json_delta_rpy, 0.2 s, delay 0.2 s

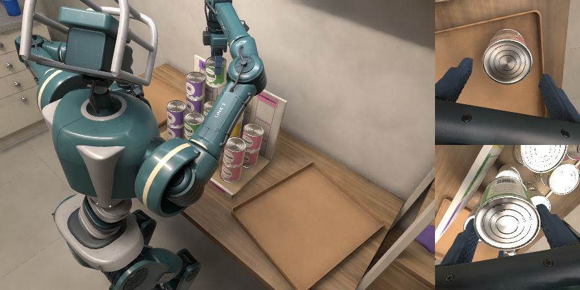R 489 53 358, 1 -1 -100, -64 -77 0, 73. L 292 312 123, 0 0 -100, -93 37 0, 88. Base. Camera -258 -561 914, 57 44 -70, 66 -75 7

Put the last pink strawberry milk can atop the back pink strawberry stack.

{"right": {"position": {"x": -0.1, "y": 0.0, "z": -39.2}, "rotation": {"roll": 1.0, "pitch": 1.2, "yaw": 0.0}, "grip": 0.58}, "left": {"position": {"x": -0.1, "y": 0.2, "z": -26.8}, "rotation": {"roll": 0.0, "pitch": 0.0, "yaw": 3.1}}}
